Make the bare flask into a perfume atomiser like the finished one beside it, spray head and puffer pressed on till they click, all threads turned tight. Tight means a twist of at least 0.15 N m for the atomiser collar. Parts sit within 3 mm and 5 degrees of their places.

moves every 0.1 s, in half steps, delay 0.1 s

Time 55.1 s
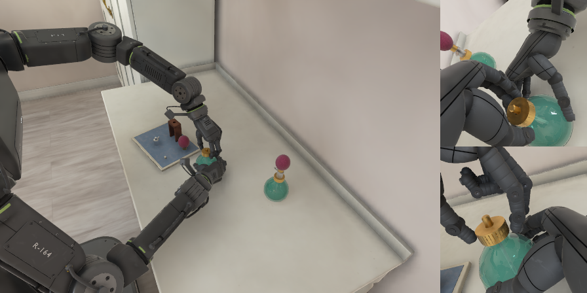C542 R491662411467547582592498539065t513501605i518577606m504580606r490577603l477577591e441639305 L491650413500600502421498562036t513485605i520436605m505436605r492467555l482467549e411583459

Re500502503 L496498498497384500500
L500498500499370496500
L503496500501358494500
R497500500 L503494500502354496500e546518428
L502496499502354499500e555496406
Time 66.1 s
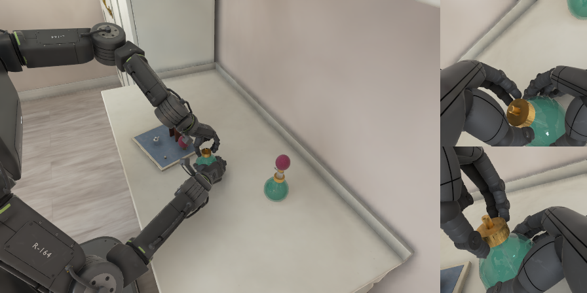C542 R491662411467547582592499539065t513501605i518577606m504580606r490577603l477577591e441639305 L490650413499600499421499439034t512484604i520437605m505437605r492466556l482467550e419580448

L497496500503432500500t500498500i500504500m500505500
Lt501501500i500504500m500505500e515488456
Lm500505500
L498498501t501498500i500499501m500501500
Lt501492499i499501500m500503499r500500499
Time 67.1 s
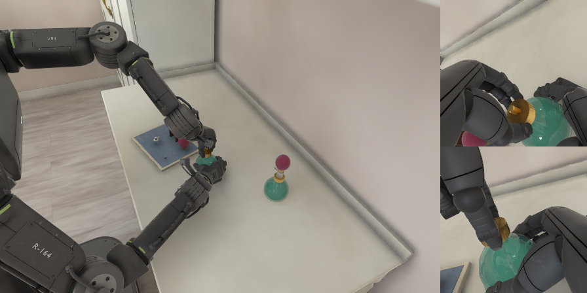C542 R491661411466547582592498539065t513501605i517577606m503580606r490577603l477577591e441639305 L491650412499600501449500414023t513479604i520442605m504444605r492466553l483467548e424576435

L500498503499618498500t500484496i499509498m500510497r500500498l500500498
L498498501497630500500t500482495r500500498l500500498
L497498500497636500500t501479494i499509498m500510496r500500498e455480577
L497500500498636501500t501477492i498511497m500512495r500500498l500500498
L497500500499622498500t501476492r500499498l500499498
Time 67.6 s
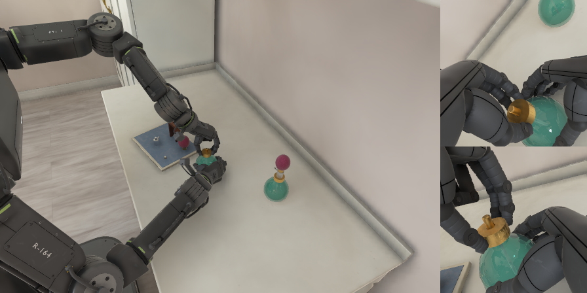C542 R491661411467547582592498539064t513501605i517577606m503580606r490577603l477577591e441639305 L491650413499600501402499482023t514479605i520443605m504445605r492467550l482467545e416575452

L497498500499594498500t499476492
L499498498498560497500t497477492i499513496
L499498498499532498500
Rt500544490i498475498m501487499 Lt493478492r499499499l500499499
hold
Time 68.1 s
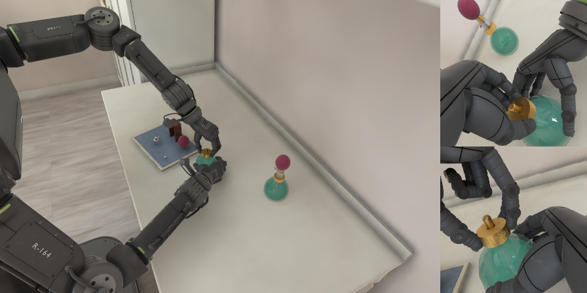C542 R491661411467547582592498538064t514501605i517576606m503580606r490576602l477577591e441639305 L491650413500600501406500535022t519478604i519442605m503446605r492466548l482466544e413573458

Lt490478492
hold
Lt495484495i500510497m501508496r500499500
Lt497494499i500504499m501503499
Lt503500500i500499500m500499500r500501500
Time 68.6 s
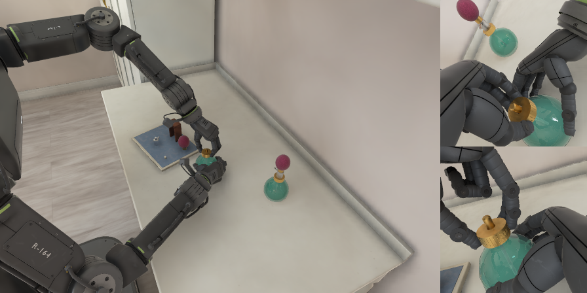C542 R491661411467547582592498538065t513501604i517576606m504580606r490576603l477577591e441639305 L491650413500600501407500536022t515478604i520441605m504446605r491464547l482465543e413573458

Lt504501500m499498500r500501500
Lt503501500i500498500m499497500
Lt502502500i500498500m500497500
Lt501504500i500494500m500493500r500500501l500500501
Lt497506500i500495500m501491500l500501503
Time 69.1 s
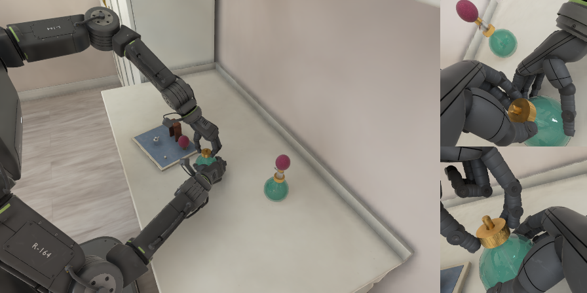C542 R491661411467547582592498538065t513501604i517576606m504580606r490576603l477577591e441639305 L491650412500600500407500536029t518482605i519439605m503443605r491465547l482465543e413573458

Lt496504500i500498500m502493500r500501505
Lt495502500m502497500r500501504l501501505
Ll500500503
Lr500500502
Lr500500502l500500501
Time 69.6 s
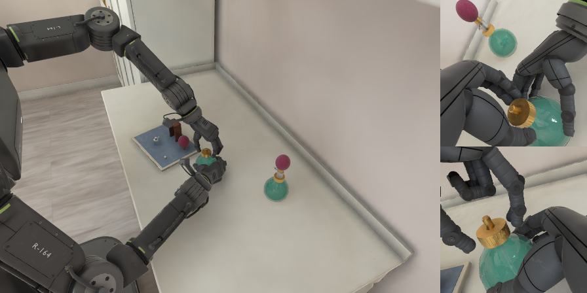C542 R491661411467547582592498539065t513501604i517576606m504580606r490576603l477577591e441639305 L491650413500600500407500536038t513486605i519436605m505435605r492466553l481466548e413573458

Ll500500501
Lr500500502
Lr500500502l501500501
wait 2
L498500497500468500500l500501501
L498500497500434500500e510514490
L499500496500394500500
L502498499500378497500t500497500i501503500m500503500
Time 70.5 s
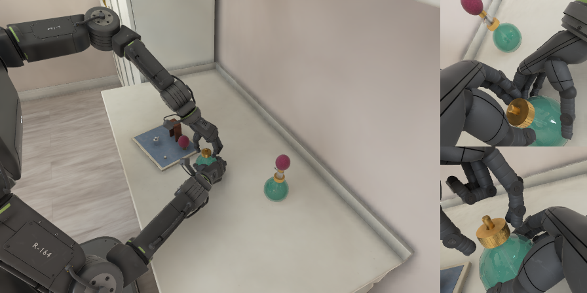C542 R491661411467547582592498539065t513501604i517576606m504580606r490576603l477577591e441639305 L491650412499600500404499529038t513486605i519436605m505435605r492466555l482467550e413573457

L502496499502404496500t500494500i501505500m500505500
L500496500502444496500i500505500m500505500
Lt499495500i500506500m500505500
Lt499500500i500506500m500505500
Li500506500m500505500
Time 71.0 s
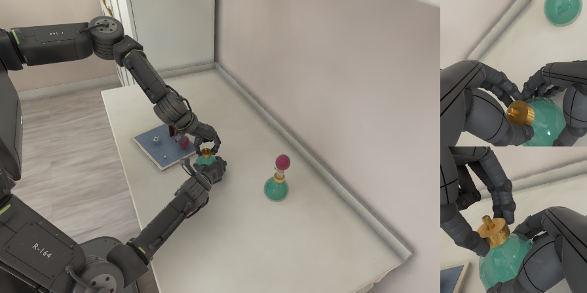C542 R491661411466547582592498539065t513501604i517576606m504580606r490576603l477577591e441639305 L491650412500600500406500466029t513482605i520441605m505440605r492466556l482467550e417578452

Li500501500m500506500
Lt501492498i499502499m500502499
Lt501485497i499505498m500504498r500500498l501500498
Lt501483496i499506498m500505497
Lt501485496i499507498r500500497
Lm500506497l501500498
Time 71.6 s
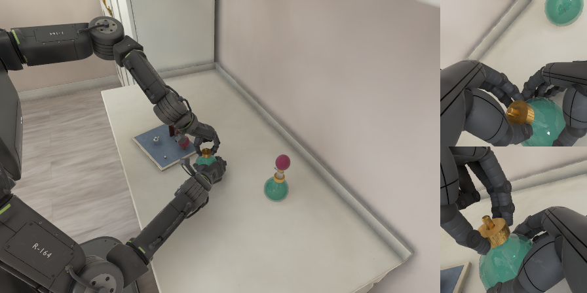C542 R491661411467547582592498539065t513501604i517576606m504580606r490576603l477577591e441639305 L491650412500600500406500465024t513480604i520444605m505443605r492466554l483467548e417578452

Lt501486497m500507498r500500498
Lr500500498l500500498
hold
Lt501485496m499507497r500500498l500500498
Li499508498r500500498
L498498501500518500500t502478493i499511497m499510496r500500498l500499498
L498500501500552500500t502476492i499512496m500511495r500499498e485492524
L498498501500566500500t502475492
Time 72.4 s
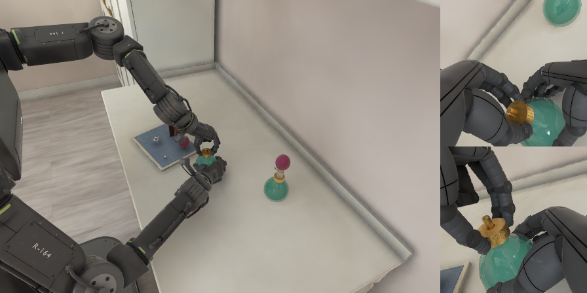C542 R491661411467547582592499539065t513501604i517576606m504580606r490576603l477577591e441639305 L491650412500600500406500467024t513480604i520444605m505443605r492467550l482467545e417578452

L498498501500550500500t500476492m500511496l500499499
Lt497476492i498513496r500499499
Lt495476492
Lt494476492l500499499
hold
L497498500500506500500t493476492r499499499
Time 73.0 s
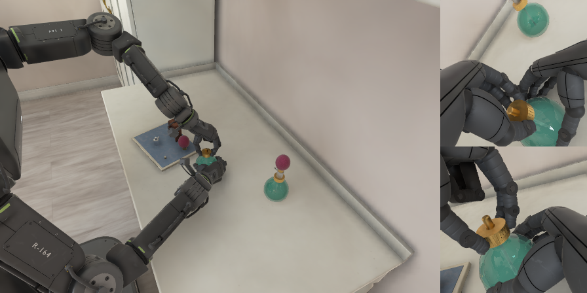C542 R491661411467547582592498538064t513501604i517576606m504580606r490576603l477577591e441638305 L491650412500600501400500496022t517479604i521444605m504445605r492465548l482465543e414576456

L497500500500534500500
L497500500498562501500
L498500501499558498500
L499498498499536498500
Lt493477492r500499500
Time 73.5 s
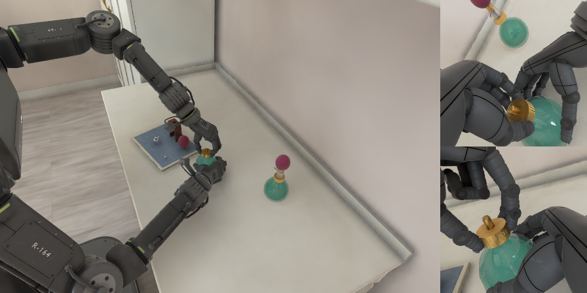C542 R491661411467547582592498538064t513501604i517576606m504580606r490576603l477577591e441638305 L491650412500600500402500522022t516479604i521444605m504446605r491464547l482465543e413575458

hold
hold
hold
L498498497500494500500t495488497i499507498m501504498e505496496
L498498497500488500500t501500500i500501500m500501500e505496494
L498498497500484500500t500501500i500499500m500499500
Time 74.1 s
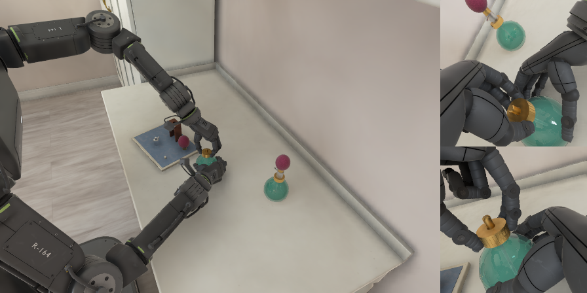C542 R491661411467547582593498538064t513501604i517576606m504580606r490576603l477577591e441639305 L491650412500600500403500524022t516479604i521443605m504446605r491464547l482465543e413575458

L499496498500482500500t500501500i500498500m500498500
Rt500544490i499475498m500488499 L497488500497464500500t499501500i500497500m500497500
L497480500497440500500t499502500i500497500m500497500
L496472501494418499500t498507499i500492500m500491500r500502502l500501503e511498484
L495470504490404497500t498508500i499492500m501490500r500501503e518496474
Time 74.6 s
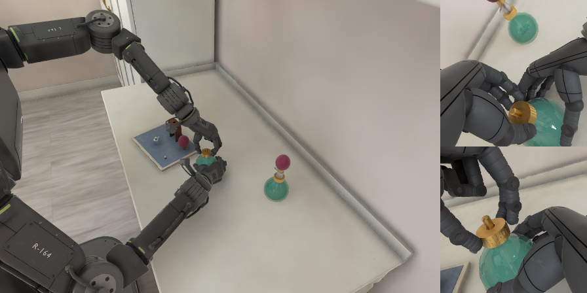C542 R491661411467547582592499538065t513501604i518576606m504580606r490576603l477577591e441639305 L491648412500600499400500504029t516483605i521440606m504442605r491464547l482465543e413575457

L494468505485396494500t498506500r500502505l501502505e520498473
L492470506483394490500t498502500l500500503e518502471
L491468504481400484500m501498500r500500502e516502475
L489472506481412482500r500500502l500500501e513488478
L491480504486438485500l500500501e510484483
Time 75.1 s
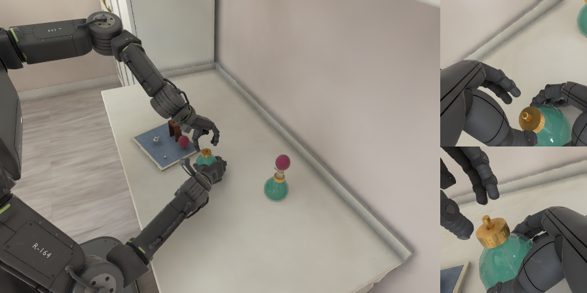C542 R491661411467547582592499539065t513501604i518576606m504580606r490577603l477577591e441639305 L490642413507599491422500437044t513489605i520432606m505432605r491466552l481466547e417575452

Le506484488
Lr500500502l501500501
hold
hold
Ll500501501
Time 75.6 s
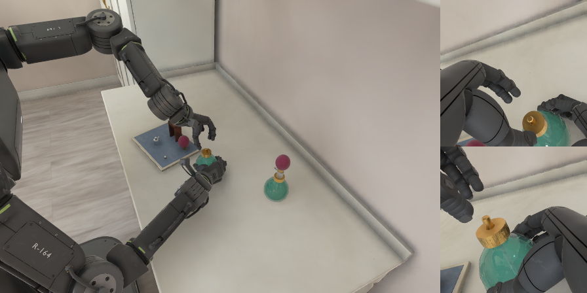C542 R491661411467547582592499539065t513501604i518576606m504580606r490577603l477577591e441639305 L490640413517598488442500419045t513489604i520432606m505432605r491466555l482467549e418572450

Lt500501500i500498500m500501500
Lt500505501i499493501m499509498
Lt500513501i496486501m499525483
Lt500518499i495482498m500529467
Lt500516498i494486497m501521463
Lm501508474
Lm500501490
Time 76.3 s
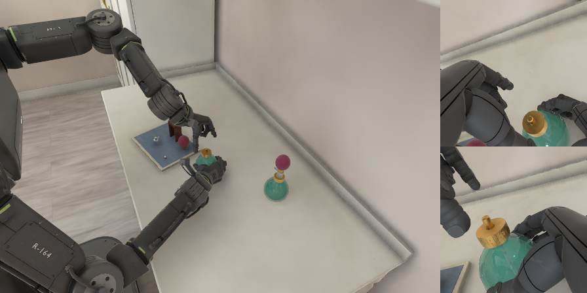C542 R491661411467547582592499539065t513501604i518576606m504580606r490577603l477577591e441639305 L490640413517598488442500419057t513508604i514414605m505463570r491466555l482467550e418572450

Lm500501496
hold
L486498508499500498500t500495501i500505501e494492509
L466500521495500494500t500490501i500511501m500500499e480476530
L439502539492500489500t500487501i500511501e461472557
L413502553488500484500t500487500i500512500e440478580
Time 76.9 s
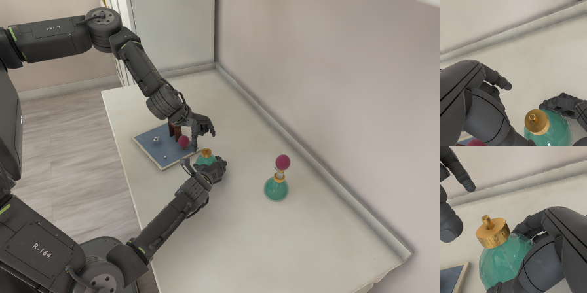C542 R491661411466547582592499539065t513501604i518576606m504580606r490577603l477577591e441639305 L488640414518598487442500419053t513506604i513416605m505464563r491466555l482467550e417571452

L395504564487500482500t500488500i500513500
L387506570486500481500t500488500i500513500
L386506571486500481500t500487500i500513500
Rt501544490m500487499 L384506572486500481500t500489500i500511500
L385512570486500481500t500492500i500505500
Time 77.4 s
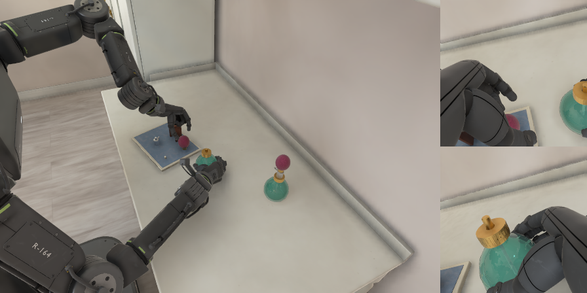C542 R491661411466547582592499539065t513501604i518576606m504580606r490577603l477577591e441638305 L471641425529594480442500419027t513489605i513434605m505464563r491466555l482467550e400569471

Re502500503 L386520568484500479500t500498500i500504500e346550578
L391534565486500481500t500497500e335568564
L399548562487500482500t500495499i500506499m500500499e337572546
L413552553489500486500t500498500i500501500m500499500e354566525
L431548542492500489500t500494499i500506499m500500499e386548511
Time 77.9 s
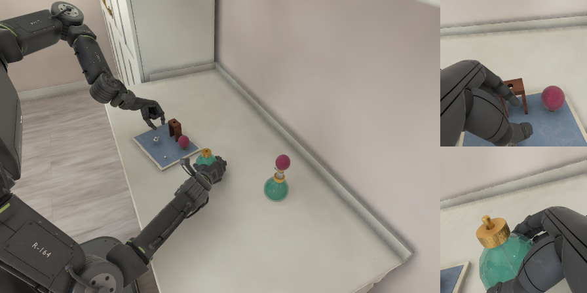C542 R491661411467547582592499539064t513501604i518576606m504580606r490577603l477577591e441638305 L446645440543585469441500419012t513478605i513443605m505464562r491466555l482467550e369580487

L452534526494500492500t500501500i500499500m500500501
L474520515
L489508506
hold
hold
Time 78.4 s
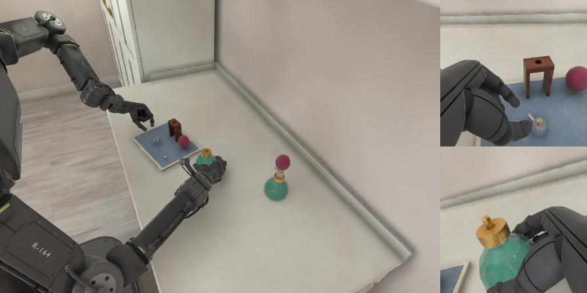C542 R491661411467547582592499538064t513501604i518576606m504580606r490577603l477577591e441639305 L437652446547581466442500419011t513477604i513444605m505464563r491466555l482467550e352586488

hold
hold
Rt502544490 L500500497
L503500498
hold
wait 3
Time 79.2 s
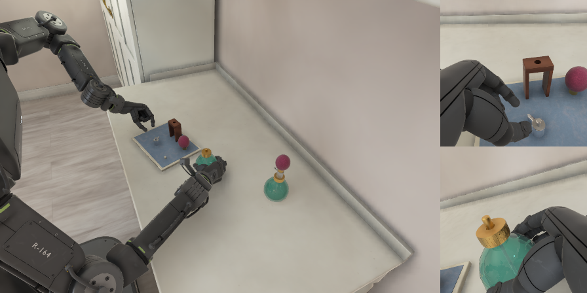C542 R491661411467547582592499539064t513501604i518576606m504580606r490577603l477577591e441639305 L437653446547581466442500419011t513478604i513444605m505464563r491466555l482467550e353586488

L508514491
L518530487
L524542482
L524542482
L518534484
L513524488
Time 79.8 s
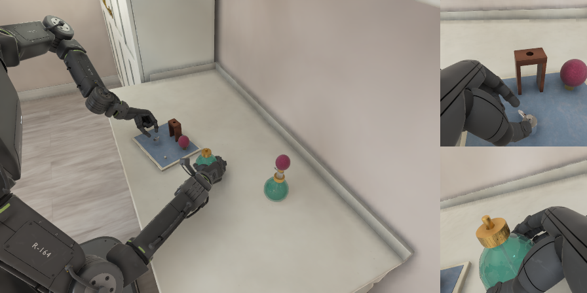C542 R491662411467547582592499538064t513501604i518576606m504580606r490577603l477577591e441639305 L441658443547581466441500419011t513478604i513444605m505464563r491466555l482467550e359590487

hold
hold
hold
L500500500t500498500i500501500
Lt500496500i500503500
Lt500496500
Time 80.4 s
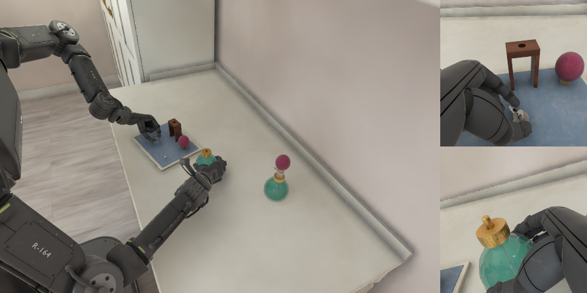C542 R491662411467547582592499539064t513501604i518576606m504580606r490577603l477577591e441639305 L443661442547581466442500419011t513478604i513444605m505464563r491466555l482467550e362592486

Lt500496500i500503500
Lt500496500i500503500
Li500503500
Lt500496500i500503500
Lt500496500i500503500
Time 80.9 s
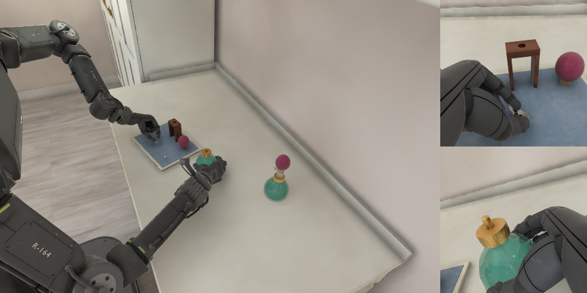C542 R491662411467547582592499539064t513501604i518576606m504580606r490577603l477577591e441639305 L443662442547581466442500419003t513472604i513449605m505464563r491466555l482467550e362592486

Li500503500
Lt499496500i500504500
Lt500498499i500502499
Lt500494498i501506498m500500498r500500499l501500499
Lt501492497i502508497m500500497r500500498l501500498
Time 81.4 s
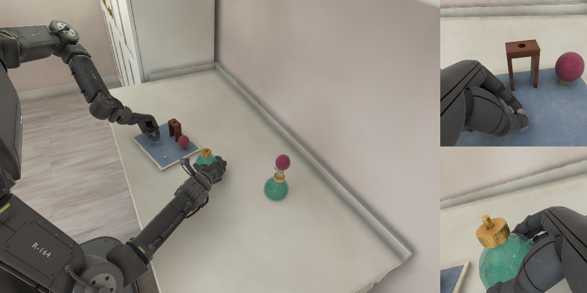C542 R491662411467547582592499539064t513501604i518576606m504580606r490577603l477577591e441639305 L443661442547581466442500419000t513469605i513451606m505464563r491466555l482467550e362592486

Li501507497
Lt501492497i501508497m500500497r500500498l501500498
Lm500500497r500500498l501500498
Lr500500498
hold
